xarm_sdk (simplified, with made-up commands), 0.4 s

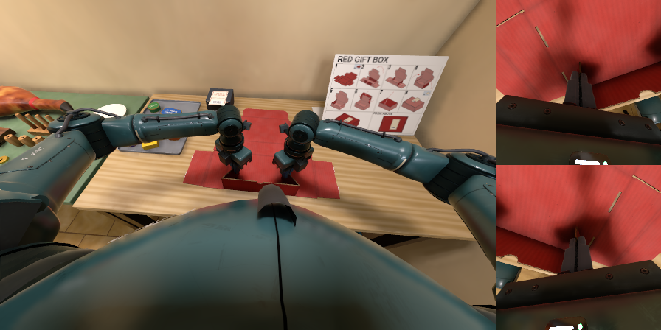R 418 -85 56, 0 1 -100, 60 -80 -1, 2. L 416 90 56, 0 -1 -100, -58 -81 1, 2. Base. Head 7 55. Camera 101 9 533, 58 7 -81, 12 -99 0
right.set_servo_cartesian([417.7, -84.7, 56.3, -179.7, -0.6, 37.1])
right.set_gripper_position(15)
left.set_servo_cartesian([416.3, 90.4, 55.5, 179.3, -0.5, -35.6])
left.set_gripper_position(14)
base.move(0.0, 0.0, 0.0)
head.move(7.0, 54.6)

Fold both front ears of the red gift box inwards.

right.set_servo_cartesian([430.5, -123.4, 55.0, -179.8, -0.4, 2.2])
right.set_gripper_position(0)
left.set_servo_cartesian([428.4, 129.8, 54.3, 179.8, -0.2, -0.3])
left.set_gripper_position(0)
